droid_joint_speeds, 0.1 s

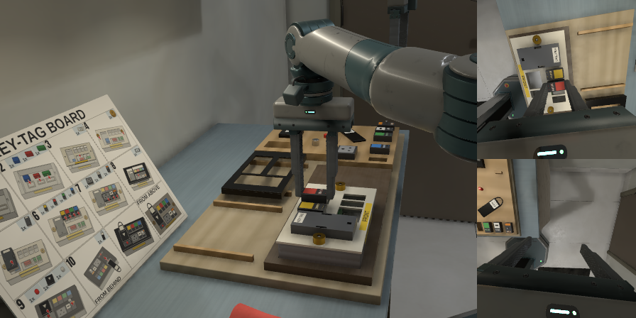R joints 100 62 -80 122 -76 103 -118, 477 -330 216, 0 0 -100, 0 -100 0, 128. L joints 78 76 -73 120 -90 96 -39, 474 440 101, 0 0 -100, 99 13 0, 45. Torso joints 630. Base. Camera 210 1177 469, 46 -81 -36, -88 -46 -7

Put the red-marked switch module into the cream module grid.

[0.00, 0.00, 0.00, 0.00, 0.00, 0.00, 0.00, 0.00, -0.01, 0.01, 0.00, 0.00, 0.00, -0.01, -0.01, 0.76, 0.000, 0.000, 0.000, 0.00]
